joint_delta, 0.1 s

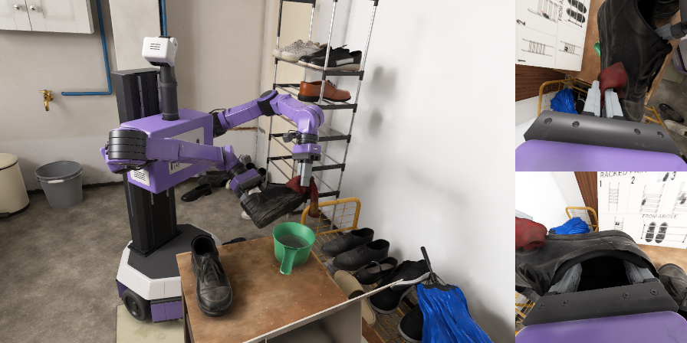R joints 122 31 63 123 -103 -95 -42, 541 -89 756, 86 -12 -50, -15 -99 -3, 76. L joints 120 17 68 64 110 79 -106, 618 14 819, 20 -42 -89, -79 47 -40, 10. Torso joints 419. Base. Camera 951 -834 1277, -46 77 -43, 84 54 6

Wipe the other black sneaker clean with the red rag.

R501493491508468483534518 L496403506465515467570496 B500500500
